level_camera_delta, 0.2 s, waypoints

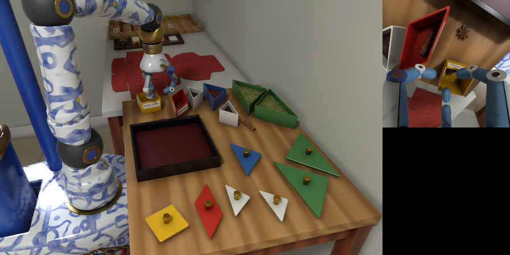R -126 466 891, 0 100 1, -99 0 -16, 42, tips 0 -29 132, 25 15 133, -25 14 133. Base. Camera 1384, -1 56 83, 100 2 0

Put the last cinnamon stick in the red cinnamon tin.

R557499480500508500499t500499500i500500500m500500500 B500500500
